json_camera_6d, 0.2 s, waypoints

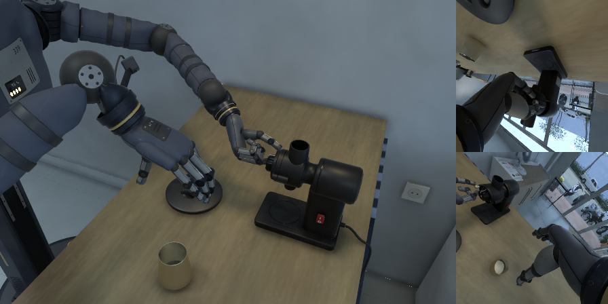R -91 53 631, -1 79 61, 99 11 -12, 96, tips 15 -12 123, 21 106 124, 4 106 125, -13 107 122, -28 104 102. L 113 2 898, 92 25 -31, 28 -96 3, 6, tips 15 -32 125, 15 -62 125, 7 -43 74, -9 -40 66, -21 -39 59. Base. Camera 717, 1 -79 -61
{"right": {"position": [-0.091, 0.053, 0.631], "rotation": [0.165, -0.605, 0.779, 0.986, 0.112, -0.122], "gripper": 0.096, "thumb": [0.015, -0.012, 0.123], "index": [0.021, 0.106, 0.124], "middle": [0.004, 0.106, 0.125], "ring": [-0.013, 0.107, 0.122], "little": [-0.028, 0.104, 0.102]}, "left": {"position": [0.113, 0.002, 0.898], "rotation": [0.287, 0.114, 0.951, 0.278, -0.960, 0.032], "gripper": 0.006, "thumb": [0.015, -0.032, 0.125], "index": [0.015, -0.062, 0.125], "middle": [0.007, -0.043, 0.074], "ring": [-0.009, -0.040, 0.066], "little": [-0.021, -0.039, 0.059]}, "base": [0.000, 0.000, 0.000]}

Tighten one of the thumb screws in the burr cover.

{"right": {"position": [-0.092, 0.053, 0.631], "rotation": [0.165, -0.605, 0.779, 0.986, 0.111, -0.122], "gripper": 0.096, "thumb": [0.015, -0.012, 0.123], "index": [0.021, 0.106, 0.124], "middle": [0.004, 0.106, 0.125], "ring": [-0.013, 0.107, 0.122], "little": [-0.028, 0.104, 0.102]}, "left": {"position": [0.112, 0.002, 0.896], "rotation": [0.286, 0.123, 0.950, 0.279, -0.960, 0.040], "gripper": 0.000, "thumb": [0.015, -0.038, 0.125], "index": [0.015, -0.057, 0.125], "middle": [0.007, -0.043, 0.074], "ring": [-0.010, -0.040, 0.066], "little": [-0.021, -0.039, 0.059]}, "base": [0.000, 0.000, 0.000]}
